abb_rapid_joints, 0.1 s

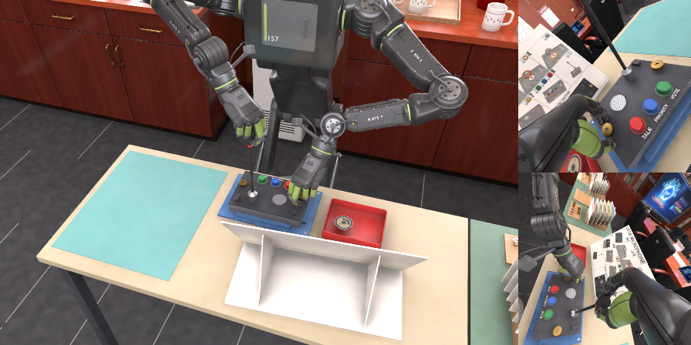R joints 123 20 -126 98 126 -32 -6, 472 12 1080, -5 -2 -100, 45 89 -4, 13, tips 15 32 124, 24 58 125, 7 62 126, -10 43 56, -22 42 51. L joints 60 52 -90 120 28 -58 64, 428 142 861, 0 0 -100, -94 34 0, 31, tips 15 -24 125, 23 -70 126, 7 -70 125, -10 -41 66, -22 -39 60. Torso joints 472. Base. Camera 1280 328 1789, -68 -25 -69, -32 95 -2
T_ROB_R: MoveAbsJ [123.3,20.3,-125.7,97.7,126.4,-32.1,-5.7], vmax, fine, tool0;
T_ROB_R: g_MoveTo 13.0;
T_ROB_R: Set_thumb [15.5,31.8,124.2];
T_ROB_R: Set_index [23.9,57.6,124.8];
T_ROB_R: Set_middle [6.9,62.1,125.8];
T_ROB_R: Set_ring [-10.0,42.7,56.0];
T_ROB_R: Set_little [-21.9,41.9,50.7];
T_ROB_L: MoveAbsJ [59.7,51.7,-90.3,119.6,28.0,-58.1,63.7], vmax, fine, tool0;
T_ROB_L: g_MoveTo 30.9;
T_ROB_L: Set_thumb [15.5,-24.1,124.7];
T_ROB_L: Set_index [23.1,-70.2,125.7];
T_ROB_L: Set_middle [6.7,-69.8,125.0];
T_ROB_L: Set_ring [-10.3,-40.5,66.3];
T_ROB_L: Set_little [-21.7,-38.6,60.0];
Set_torso [471.9];
Set_base [0.0,0.0,0.0];

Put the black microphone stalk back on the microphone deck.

T_ROB_R: MoveAbsJ [133.7,12.6,-137.7,102.9,122.0,-21.3,18.5], vmax, fine, tool0;
T_ROB_R: g_MoveTo 0.0;
T_ROB_R: Set_thumb [16.0,44.3,120.3];
T_ROB_R: Set_index [23.1,53.8,123.4];
T_ROB_R: Set_middle [6.3,53.1,122.6];
T_ROB_R: Set_ring [-10.2,43.0,55.9];
T_ROB_R: Set_little [-21.6,41.9,50.7];
T_ROB_L: MoveAbsJ [59.4,51.5,-90.4,119.3,27.7,-58.0,63.8], vmax, fine, tool0;
T_ROB_L: g_MoveTo 31.6;
T_ROB_L: Set_thumb [15.8,-23.6,125.0];
T_ROB_L: Set_index [24.1,-69.2,125.7];
T_ROB_L: Set_middle [6.8,-70.0,125.1];
T_ROB_L: Set_little [-21.4,-38.6,60.0];
Set_base [-0.1,-0.2,0.0];
